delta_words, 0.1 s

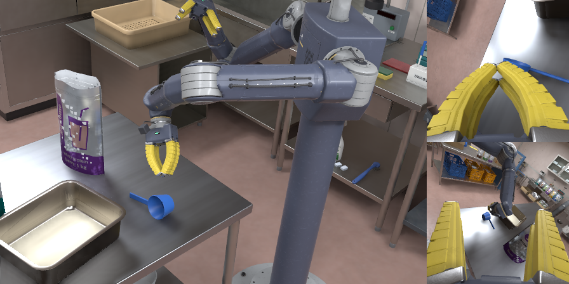R 1 693 1817, 2 15 -99, -91 -41 -8, 110. L -76 1020 1375, 13 71 -69, -89 40 24, 0. Camera 1163, 4 54 84, 100 -7 0

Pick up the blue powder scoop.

R right 0 L left 5 down 1 away 7 tipaway 3 ccw 7 tipleft 6 open 40
